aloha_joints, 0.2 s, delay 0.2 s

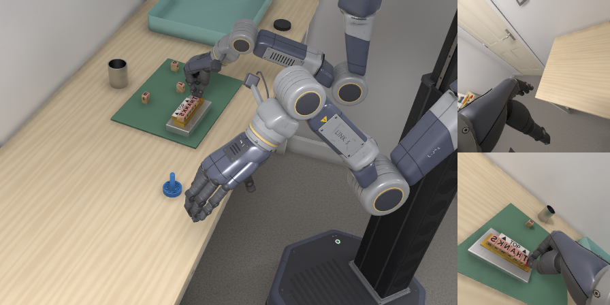R joints 72 -1 -40 106 -12 -69 17, 386 -421 64, 1 -1 -100, 65 -76 1, 0, tips 13 40 125, 17 51 125, 6 44 70, -10 41 62, -21 40 56. L joints -7 46 -6 90 -3 -100 11, 582 123 271, 0 0 -100, -100 0 0, 96, tips 15 12 123, 21 -106 124, 4 -106 125, -13 -107 122, -28 -104 102. Torso joints 650. Base. Camera 901 698 985, -36 -64 -68, -90 44 7
[-0.119, 0.810, -0.102, 1.568, -0.057, -1.743, 0.185, 1.00, 0.015, 0.012, 0.123, 0.021, -0.106, 0.124, 0.004, -0.106, 0.125, -0.013, -0.107, 0.122, -0.028, -0.104, 0.102, 1.254, -0.023, -0.692, 1.854, -0.204, -1.209, 0.304, 0.00, 0.013, 0.040, 0.125, 0.017, 0.051, 0.125, 0.006, 0.044, 0.070, -0.010, 0.041, 0.062, -0.021, 0.040, 0.056, 0.650, 0.000, 0.000, 0.000]

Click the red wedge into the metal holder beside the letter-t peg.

[-0.118, 0.810, -0.101, 1.577, -0.056, -1.750, 0.183, 1.00, 0.015, 0.012, 0.123, 0.021, -0.106, 0.124, 0.004, -0.106, 0.125, -0.013, -0.107, 0.122, -0.028, -0.104, 0.102, 1.241, -0.002, -0.687, 1.908, -0.192, -1.288, 0.302, 0.27, 0.015, 0.017, 0.125, 0.015, 0.075, 0.125, 0.006, 0.044, 0.074, -0.010, 0.040, 0.065, -0.021, 0.040, 0.059, 0.649, 0.000, 0.000, 0.000]
